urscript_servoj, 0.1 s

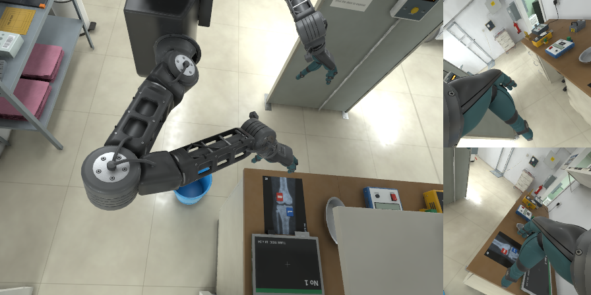R joints 60 113 -67 144 67 -49 45, 368 -381 1140, 0 0 -100, 100 0 0, 96, tips 15 -12 123, 21 106 124, 4 106 125, -13 107 122. L joints 85 14 -79 100 50 -95 80, 526 -57 1192, 0 0 -100, -100 0 0, 96, tips 15 12 123, 21 -106 124, 4 -106 125, -13 -107 122. Torso joints 632. Base. Camera 97 -706 1910, 12 42 -90, 99 3 15
servoj([1.0423, 1.9752, -1.1632, 2.5124, 1.1696, -0.8493, 0.7853]) # right
rq_move(0) # right
set_thumb([0.015, -0.012, 0.123]) # right
set_index([0.021, 0.106, 0.124]) # right
set_middle([0.004, 0.106, 0.125]) # right
set_ring([-0.013, 0.107, 0.122]) # right
servoj([1.4847, 0.2494, -1.3757, 1.7461, 0.8719, -1.6668, 1.3917]) # left
rq_move(0) # left
set_thumb([0.015, 0.012, 0.123]) # left
set_index([0.021, -0.106, 0.124]) # left
set_middle([0.004, -0.106, 0.125]) # left
set_ring([-0.013, -0.107, 0.122]) # left
set_torso([0.632])
set_base([0.000, 0.000, 0.0000])

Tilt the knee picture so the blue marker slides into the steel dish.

servoj([1.0435, 1.9805, -1.1614, 2.5094, 1.1776, -0.8480, 0.7751]) # right
servoj([1.4851, 0.2434, -1.3752, 1.7415, 0.8717, -1.6662, 1.3936]) # left
set_base([0.000, -0.019, -0.0238])
